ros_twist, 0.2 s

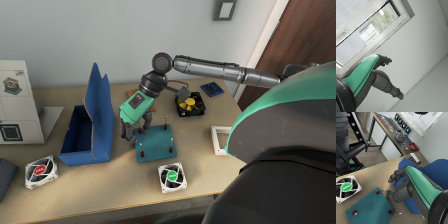R 350 -169 147, -6 2 -100, 0 100 2, 23, tips 15 28 124, 24 66 126, 7 66 125, -10 40 66, -21 39 59. L 407 436 742, 99 -7 15, -3 -96 -27, 96, tips 15 12 123, 21 -106 124, 4 -106 125, -13 -107 122, -28 -104 102. Base. Head -39 46. Camera 88 -51 567, 50 -44 -75, -63 -78 4

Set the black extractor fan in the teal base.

right_twist: {linear: {x: 0.000, y: 0.000, z: 0.000}, angular: {x: 0.00, y: 0.00, z: 0.00}}
right_gripper: {position: 0.023}
right_thumb: {thumb_x: 0.000, thumb_y: 0.000, thumb_z: 0.000}
right_index: {index_x: 0.000, index_y: 0.000, index_z: 0.000}
right_middle: {middle_x: 0.000, middle_y: 0.000, middle_z: 0.000}
right_ring: {ring_x: 0.000, ring_y: 0.000, ring_z: 0.000}
right_little: {little_x: 0.000, little_y: 0.000, little_z: 0.000}
left_twist: {linear: {x: 0.000, y: 0.000, z: 0.000}, angular: {x: 0.00, y: 0.00, z: 0.00}}
left_gripper: {position: 0.096}
left_thumb: {thumb_x: 0.000, thumb_y: 0.000, thumb_z: 0.000}
left_index: {index_x: 0.000, index_y: 0.000, index_z: 0.000}
left_middle: {middle_x: 0.000, middle_y: 0.000, middle_z: 0.000}
left_ring: {ring_x: 0.000, ring_y: 0.000, ring_z: 0.000}
left_little: {little_x: 0.000, little_y: 0.000, little_z: 0.000}
cmd_vel: {linear: {x: 0.003, y: 0.000}, angular: {z: -0.08}}
head: {pan: 0.00, tilt: 0.00}
